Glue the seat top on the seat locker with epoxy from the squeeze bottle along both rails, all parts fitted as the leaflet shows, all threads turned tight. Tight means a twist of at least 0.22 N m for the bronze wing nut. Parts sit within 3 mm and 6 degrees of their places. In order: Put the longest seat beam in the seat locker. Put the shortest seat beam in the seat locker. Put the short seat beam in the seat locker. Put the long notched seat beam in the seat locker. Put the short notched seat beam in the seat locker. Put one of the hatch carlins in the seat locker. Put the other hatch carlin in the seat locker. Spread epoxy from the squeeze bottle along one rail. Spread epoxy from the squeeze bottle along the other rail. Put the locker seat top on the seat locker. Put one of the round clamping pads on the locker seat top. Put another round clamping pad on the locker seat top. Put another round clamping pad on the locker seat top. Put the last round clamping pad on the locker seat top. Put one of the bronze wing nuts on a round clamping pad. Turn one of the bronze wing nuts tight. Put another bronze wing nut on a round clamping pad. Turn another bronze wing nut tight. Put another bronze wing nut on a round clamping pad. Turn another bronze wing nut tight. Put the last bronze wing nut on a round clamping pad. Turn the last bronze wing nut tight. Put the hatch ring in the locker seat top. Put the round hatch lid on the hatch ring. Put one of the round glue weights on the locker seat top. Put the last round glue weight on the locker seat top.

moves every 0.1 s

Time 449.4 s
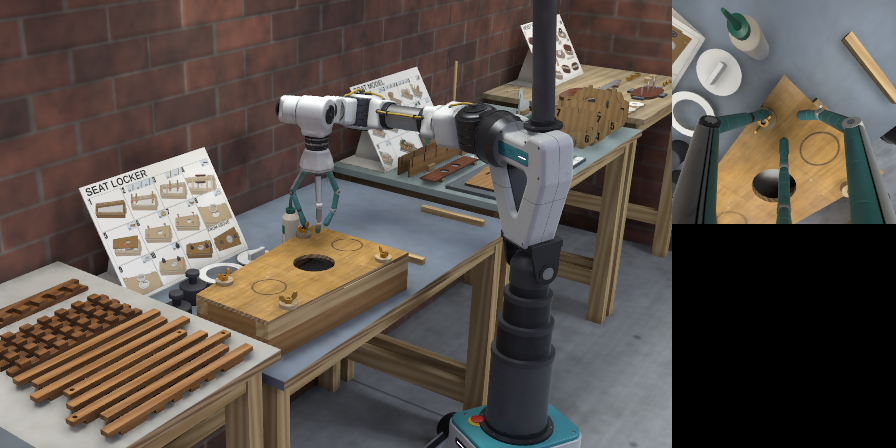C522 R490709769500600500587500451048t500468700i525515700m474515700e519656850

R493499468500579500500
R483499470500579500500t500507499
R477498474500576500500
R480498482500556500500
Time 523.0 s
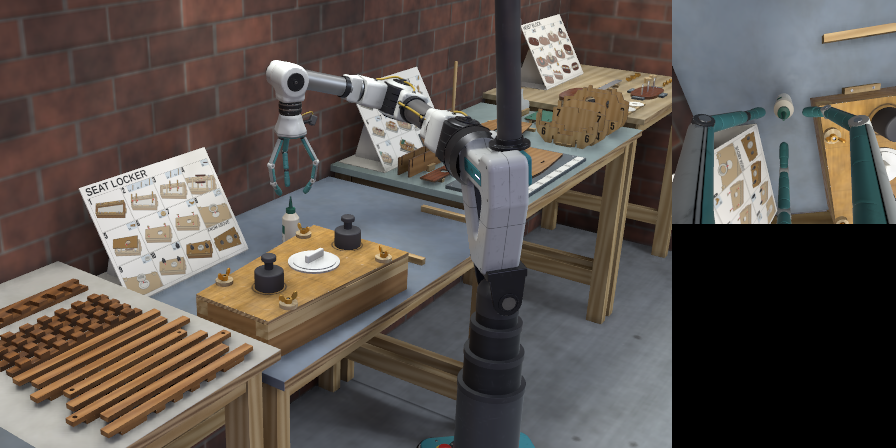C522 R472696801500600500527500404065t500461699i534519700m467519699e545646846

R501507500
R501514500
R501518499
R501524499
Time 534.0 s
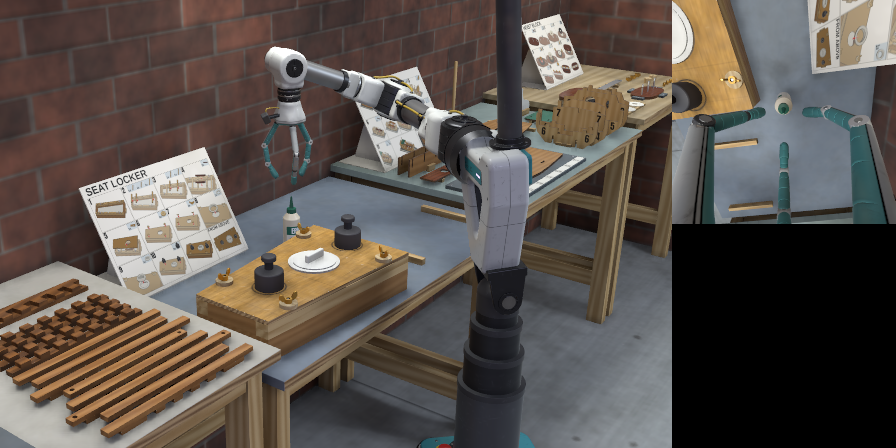C522 R471687801500600500473500596065t500461700i533519699m466520699e541646845

done
